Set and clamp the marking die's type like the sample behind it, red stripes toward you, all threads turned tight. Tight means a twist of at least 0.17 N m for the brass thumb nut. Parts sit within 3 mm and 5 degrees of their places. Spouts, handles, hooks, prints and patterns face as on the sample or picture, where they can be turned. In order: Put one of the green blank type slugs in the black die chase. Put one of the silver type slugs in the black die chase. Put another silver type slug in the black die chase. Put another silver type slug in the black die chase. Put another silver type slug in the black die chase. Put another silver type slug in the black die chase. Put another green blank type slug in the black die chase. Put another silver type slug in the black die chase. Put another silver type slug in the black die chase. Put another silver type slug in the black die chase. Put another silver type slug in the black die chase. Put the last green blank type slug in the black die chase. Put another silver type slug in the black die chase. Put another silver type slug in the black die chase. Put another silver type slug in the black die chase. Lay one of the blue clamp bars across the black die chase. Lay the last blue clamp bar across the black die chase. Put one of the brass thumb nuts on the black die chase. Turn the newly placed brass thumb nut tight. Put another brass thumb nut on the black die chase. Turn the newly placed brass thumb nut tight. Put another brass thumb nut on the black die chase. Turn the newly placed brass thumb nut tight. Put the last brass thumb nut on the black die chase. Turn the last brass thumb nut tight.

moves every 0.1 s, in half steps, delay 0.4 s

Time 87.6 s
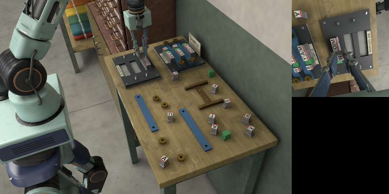C542 R478665508501600500407501463020e450541444

R500514500
hold
hold
hold
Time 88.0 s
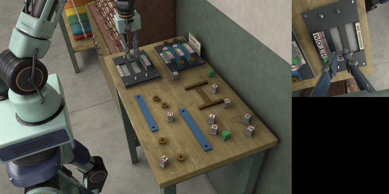C542 R469671511500600500406500467020e448543449

R500502502500498500500
R501504504500496500500
R499508504
R499510502
R500510502
